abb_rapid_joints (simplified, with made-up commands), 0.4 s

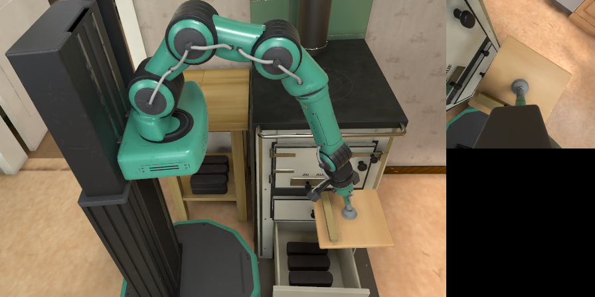R joints 7 40 52 67 51 4 -86, 546 -44 650, 32 2 -95, 46 -88 14, 0. Torso joints 669. Camera 213 -630 1493, -3 74 -68, 100 -3 -8
MoveAbsJ [7.0,40.3,51.9,66.8,51.0,4.2,-86.5], v10, fine, tool0;
g_MoveTo 0.0;
Set_torso [668.9];

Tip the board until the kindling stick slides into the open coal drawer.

MoveAbsJ [7.0,38.9,53.2,66.5,50.4,4.2,-85.8], v50, fine, tool0;
Set_torso [647.9];
